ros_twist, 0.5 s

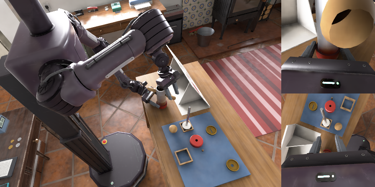R 481 -95 1023, 16 -38 -91, -92 -38 0, 40. L 457 33 811, 60 -76 -24, -79 -62 0, 70. Base. Camera 237 -579 1703, 10 63 -77, 94 -30 -13

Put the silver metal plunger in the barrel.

right_twist: {linear: {x: 0.013, y: -0.112, z: 0.013}, angular: {x: -0.25, y: -0.28, z: 1.60}}
right_gripper: {position: 0.040}
left_twist: {linear: {x: 0.000, y: -0.001, z: 0.000}, angular: {x: 0.00, y: 0.00, z: 0.00}}
left_gripper: {position: 0.060}
cmd_vel: {linear: {x: 0.000, y: 0.000}, angular: {z: 0.000}}
